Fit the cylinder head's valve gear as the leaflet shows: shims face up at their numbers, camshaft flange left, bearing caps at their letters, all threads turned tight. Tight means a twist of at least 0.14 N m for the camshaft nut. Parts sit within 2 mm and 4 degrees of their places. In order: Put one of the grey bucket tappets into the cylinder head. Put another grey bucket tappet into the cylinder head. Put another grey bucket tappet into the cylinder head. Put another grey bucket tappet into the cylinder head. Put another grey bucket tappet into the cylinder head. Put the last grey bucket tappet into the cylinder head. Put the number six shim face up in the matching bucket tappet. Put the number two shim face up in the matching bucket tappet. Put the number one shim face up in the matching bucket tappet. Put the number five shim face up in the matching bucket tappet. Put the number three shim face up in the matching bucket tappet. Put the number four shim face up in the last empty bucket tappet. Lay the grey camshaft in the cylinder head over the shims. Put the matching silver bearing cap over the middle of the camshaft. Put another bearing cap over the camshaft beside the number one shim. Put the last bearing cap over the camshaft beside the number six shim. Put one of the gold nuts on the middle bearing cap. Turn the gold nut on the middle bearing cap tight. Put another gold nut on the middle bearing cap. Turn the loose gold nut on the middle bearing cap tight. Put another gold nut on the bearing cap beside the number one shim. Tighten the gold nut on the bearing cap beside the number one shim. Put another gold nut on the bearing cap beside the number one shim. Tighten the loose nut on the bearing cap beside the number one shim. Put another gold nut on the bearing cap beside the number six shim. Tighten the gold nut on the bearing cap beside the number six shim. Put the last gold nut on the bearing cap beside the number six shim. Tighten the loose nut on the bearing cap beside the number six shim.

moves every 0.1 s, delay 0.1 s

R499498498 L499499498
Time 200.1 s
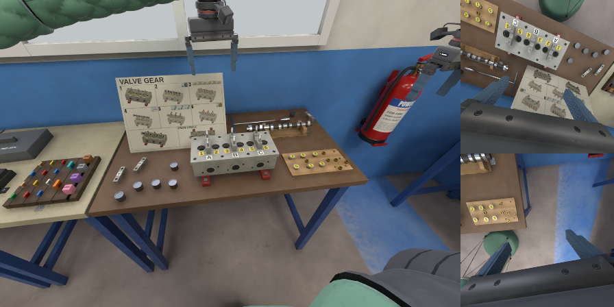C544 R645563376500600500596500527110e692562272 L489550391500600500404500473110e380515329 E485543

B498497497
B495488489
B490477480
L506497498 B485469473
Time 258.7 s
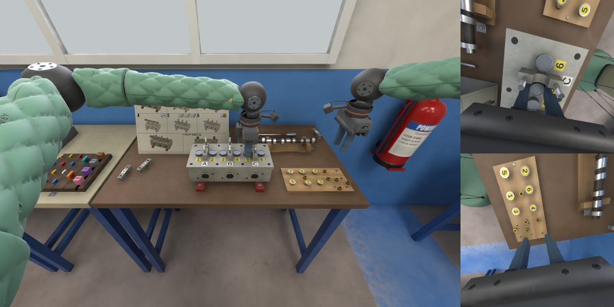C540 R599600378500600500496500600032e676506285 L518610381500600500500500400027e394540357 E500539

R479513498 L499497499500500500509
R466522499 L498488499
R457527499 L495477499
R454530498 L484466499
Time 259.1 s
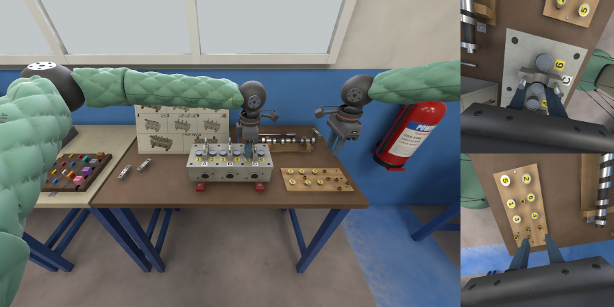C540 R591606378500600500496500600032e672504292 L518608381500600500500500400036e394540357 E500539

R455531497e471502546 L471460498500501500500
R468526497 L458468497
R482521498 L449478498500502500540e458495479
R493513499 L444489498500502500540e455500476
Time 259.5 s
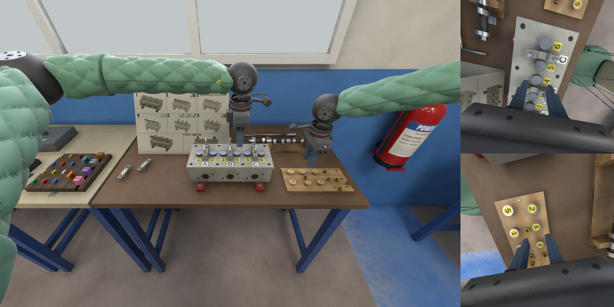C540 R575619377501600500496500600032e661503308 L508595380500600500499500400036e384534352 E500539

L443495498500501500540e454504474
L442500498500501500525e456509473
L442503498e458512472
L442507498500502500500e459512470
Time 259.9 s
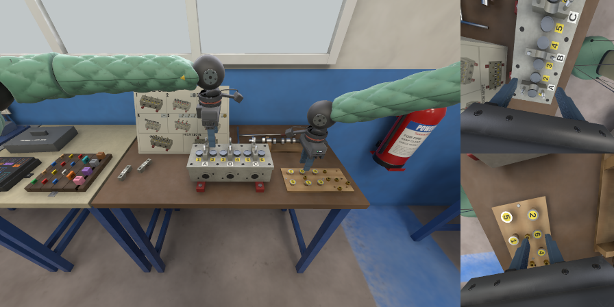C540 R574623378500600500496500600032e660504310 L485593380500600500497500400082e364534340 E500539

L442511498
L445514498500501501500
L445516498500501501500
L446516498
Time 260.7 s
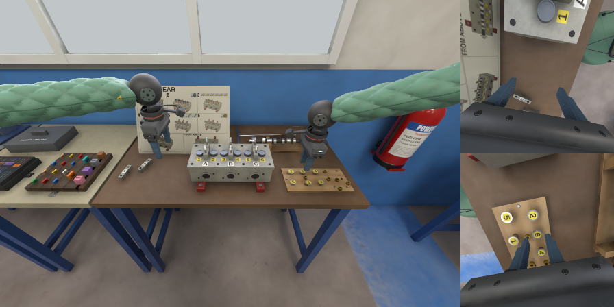C540 R574622378500600500496500600032e661505310 L439605379500600500493500400082e332544310 E500539

L446517498500502500500
L446517498
L446517499500501501500
L449517499500501501500
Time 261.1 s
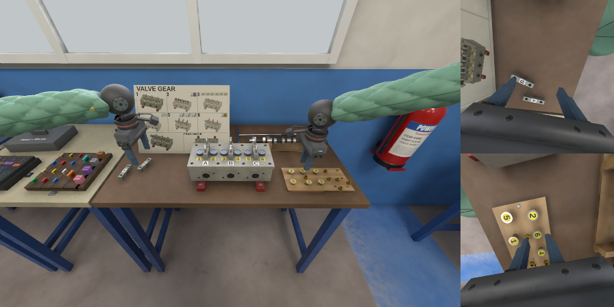C540 R574622378500600500497500600032e661504310 L416612379501600500491500400082e322549293 E500539

L454516498e489507476
L468516498
L483516499501501500500
L496510499
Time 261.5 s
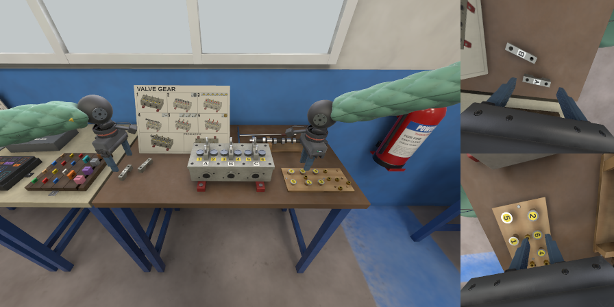C540 R574622378501600500496500600032e661505311 L397620378500600500490500401082e316553281 E500539

L500503500
hold
L501498499
hold
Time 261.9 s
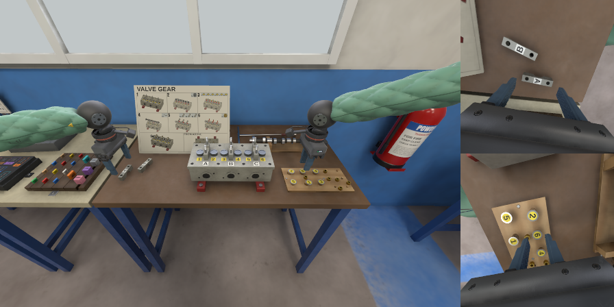C540 R574622378500600500497500600032e661505311 L396623378500600501489501401082e316554280 E500539

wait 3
L502498499
R502499499 L503498500
hold
hold
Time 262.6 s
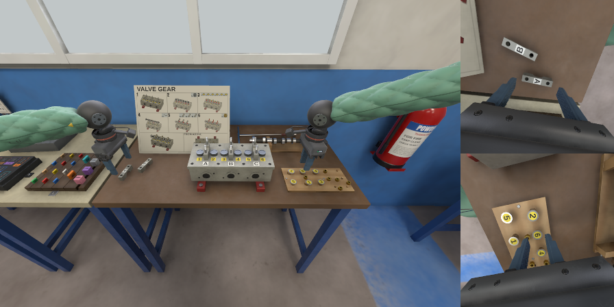C540 R574622378501600500496500600032e661505311 L396623378500600501489501401082e316554281 E500539

hold
R502507499
R502514499
R502517499
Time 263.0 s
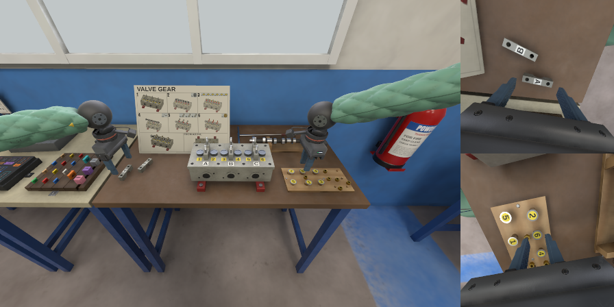C540 R575624378501600500496500600032e661505311 L396623379500600501489501401082e316554281 E500539

R502515499
R502510499
hold
hold
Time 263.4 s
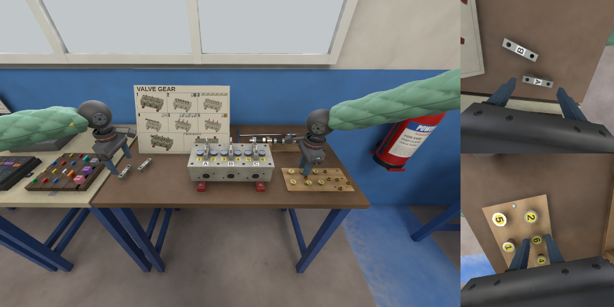C540 R575630378501600500496500600032e660507313 L396623379500600501489501401082e316554281 E500539

R500499499500500500468
hold
R501500499
hold
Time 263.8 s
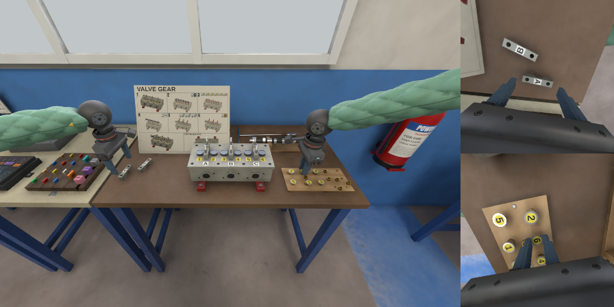C540 R575630378501600500496500600022e660507314 L396623379500600501489501401082e316554281 E500539

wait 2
R497490499
R491480500
R476472501
R462471502500501500500
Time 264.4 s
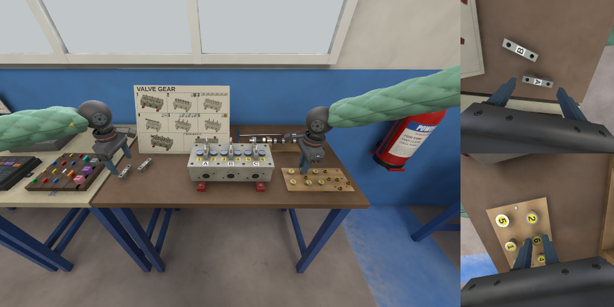C540 R573626378501600500497500600022e659505313 L396623379500600501489501401082e316554281 E500539

R453469502
R450469503500501501500
R452469503500501501500
R452469503500501501500e465486522
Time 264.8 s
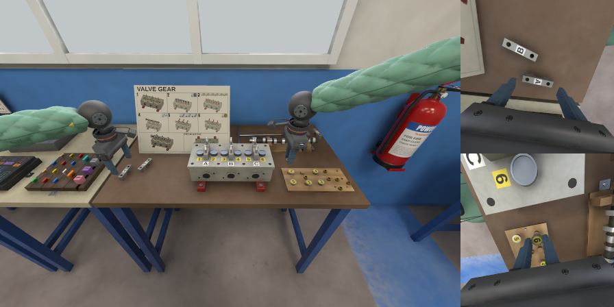C540 R556614379501600500498500600022e648496320 L397623379500600500489501401082e316554281 E500539

R454471502e468491522
R460478502500501501500e478508523
R472490501e486514520
R486503500e490514516
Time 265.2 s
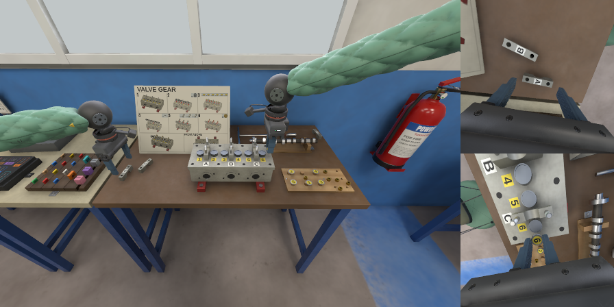C540 R536603381500600500499500600022e637492327 L397624379500600501489501401082e317554281 E500539

R495505500e492507511
Re494505508
L501498498
hold
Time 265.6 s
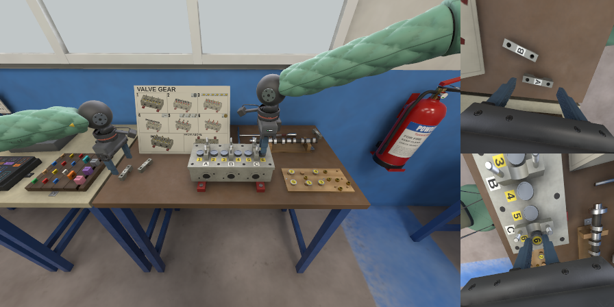C540 R532605381500600500499500600022e635495330 L397624378500600501489501401082e317554281 E500539

R501499499
hold
hold
hold
R502503499
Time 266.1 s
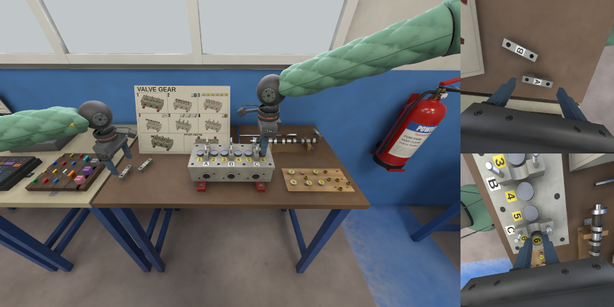C540 R532605381500600500499500600022e635495330 L397624378500600501489501401082e317554281 E500539

R502506498
R502507498
R502504499
R501502500
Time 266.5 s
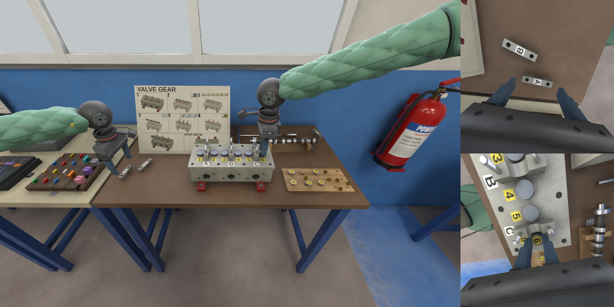C540 R532607381500600500499500600022e634496330 L397624378500600501489501401082e317554281 E500539

R501500499501500500510
R501500499501500500509
hold
hold
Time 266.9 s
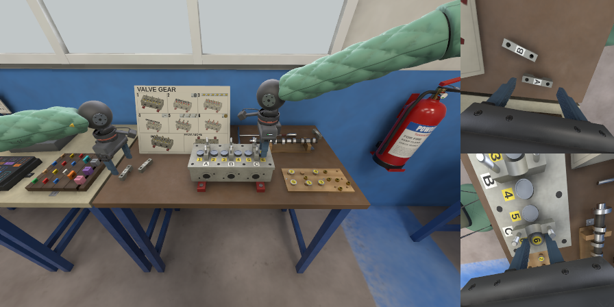C540 R532608381500600500499500600031e634496331 L397624378500600501489501401082e317554281 E500539

hold
hold
R504491498 L511494499500500500460
R510485498 L522490499500500500460
R525487498 L537484499500500501460
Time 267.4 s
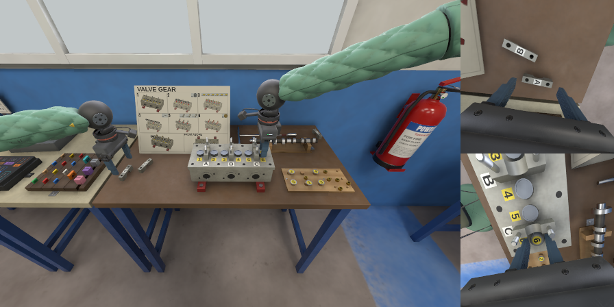C540 R533607381500600500499500600031e635495330 L398623378501600500489501401082e317554282 E500539

R540494498e528510483 L546480498500500501469
R551496498e536514477 L553478499e520490540
R554496498e536514475 L553478499500501500500e522489539
R555496497e535514473 L553478499e524489540
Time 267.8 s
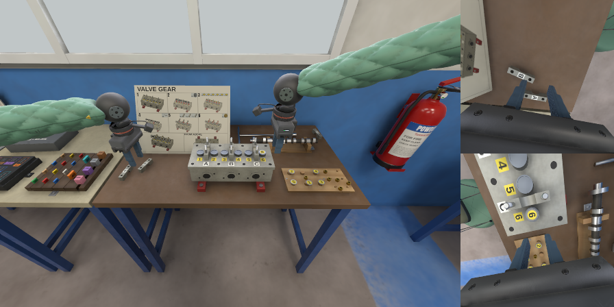C540 R547604381500600501499499600031e647497321 L416616378500600501489500401042e322551293 E500539

R554497497e533515473 L551478498e526490539
R555497497e532516471 L552478498e529489540
R555497497e531517471 L552478498e532489540
R556497498e529519470 L553478499e533489541
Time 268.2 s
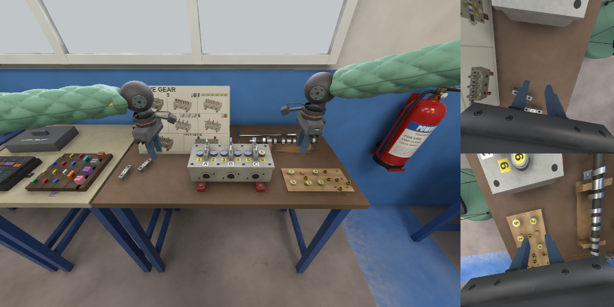C540 R569603380499600500499499600031e663502307 L437608378500600500488500401032e331545308 E500539

R555496498e527519471 L553478499500501499500e535488539
R555497497500501499500e524518471 L552479499
R554496497e522519472 L551480498
R554496497e521521472 L552482498
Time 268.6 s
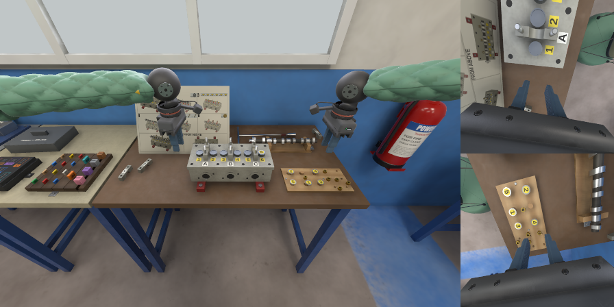C540 R592602380499600500500500600031e676510291 L458599378500600500487500401032e344540324 E500539

R553496498e518521475 L552484499
R553496498e516520475 L553488499500501500500
R550497497e514519477 L554492498
R540496498e509515485 L555494498
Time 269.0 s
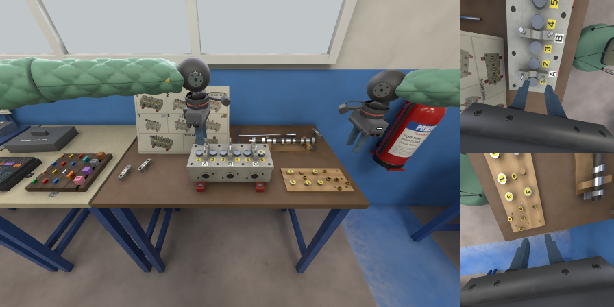C540 R614601379499600500500500600031e685520277 L480593378500600500487500401032e360534338 E500539

R527497498 L555495498
R513497499 L554497499
L554498499
R499498498 L554499498500501499500e553498523
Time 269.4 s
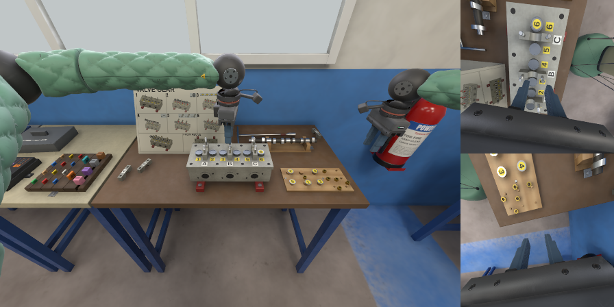C540 R627601379500600500500500600031e689526270 L503591378500600500486500401032e380532350 E500539

R499498498 L554501498
L554507498
L552515498
L549524498501501500500
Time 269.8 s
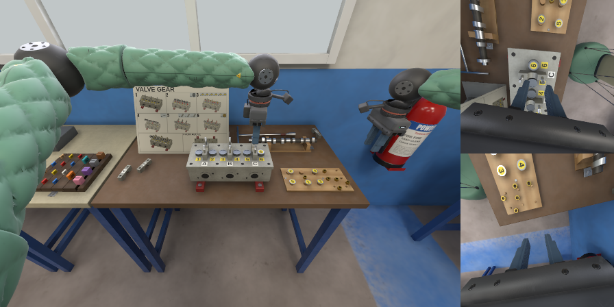C540 R627600379500600500500500600031e689526269 L526592378500600500486500401032e401531358 E500539

L545529499
L543533499
L541534499
L541536498e547523508
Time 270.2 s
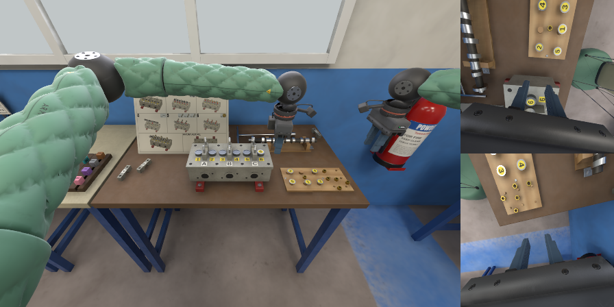C540 R627600379500600500500500600031e688525269 L546604378499600500485500401032e420537364 E500539

L537533499e545523506
L525528499e530519503
L512522499
L504512499
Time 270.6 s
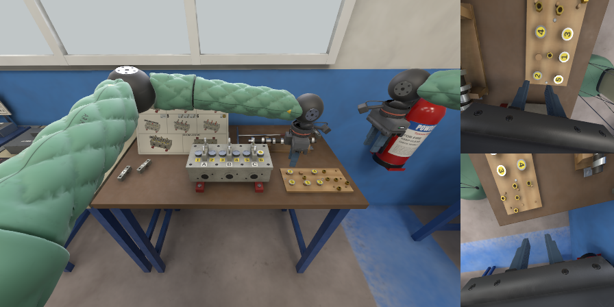C540 R626601379500600500500500600031e688525269 L560619378499600500485500401032e436545366 E500539

L500503499
hold
hold
hold
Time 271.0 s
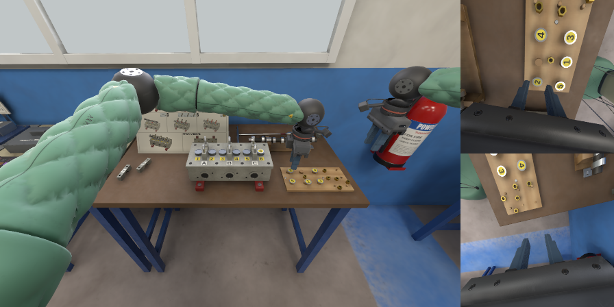C540 R626599379500600500500500600031e688525269 L562622378500600500485500401032e437546367 E500539

hold
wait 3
R498498499 L498498499
R497497499 L497498498
R497497498
